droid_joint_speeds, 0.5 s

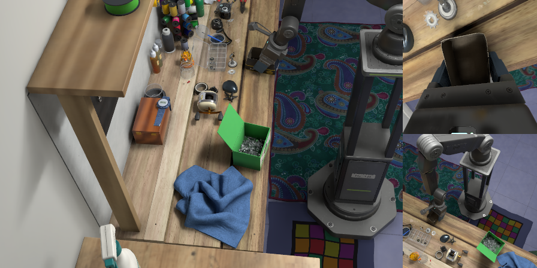R joints 25 53 120 159 21 -170, 399 -109 24, 47 -7 -88, -23 -97 -4, 71. Camera 330 1163 1254, 15 -60 -79, -99 -14 -9

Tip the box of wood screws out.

[0.00, 0.00, -0.01, -0.01, 0.00, 0.00, 0.00]
